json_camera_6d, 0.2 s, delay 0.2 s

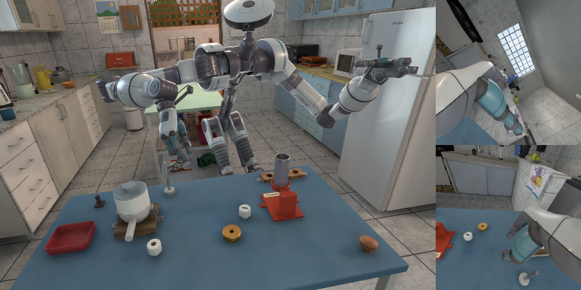R -115 31 831, 42 85 32, -22 44 -87, 20, tips 21 28 153, 23 83 155, 9 54 92. L 537 -267 777, -87 10 -49, -50 -28 82, 119, tips 21 14 152, 30 -130 154, 6 -130 154. Camera 1388, -5 -90 -44
{"right": {"position": [-0.115, 0.031, 0.831], "rotation": [0.882, -0.295, -0.368, -0.217, 0.438, -0.872], "gripper": 0.020, "thumb": [0.021, 0.028, 0.153], "index": [0.023, 0.083, 0.155], "middle": [0.009, 0.054, 0.092]}, "left": {"position": [0.537, -0.267, 0.777], "rotation": [0.053, -0.954, -0.295, -0.497, -0.281, 0.821], "gripper": 0.119, "thumb": [0.021, 0.014, 0.152], "index": [0.030, -0.130, 0.154], "middle": [0.006, -0.130, 0.154]}}

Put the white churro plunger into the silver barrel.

{"right": {"position": [-0.203, 0.036, 0.867], "rotation": [0.780, -0.302, -0.547, -0.406, 0.421, -0.811], "gripper": 0.017, "thumb": [0.021, 0.032, 0.154], "index": [0.023, 0.084, 0.155], "middle": [0.009, 0.054, 0.093]}, "left": {"position": [0.537, -0.267, 0.777], "rotation": [0.054, -0.954, -0.295, -0.497, -0.281, 0.821], "gripper": 0.119, "thumb": [0.021, 0.013, 0.152], "index": [0.030, -0.130, 0.154], "middle": [0.006, -0.130, 0.154]}}
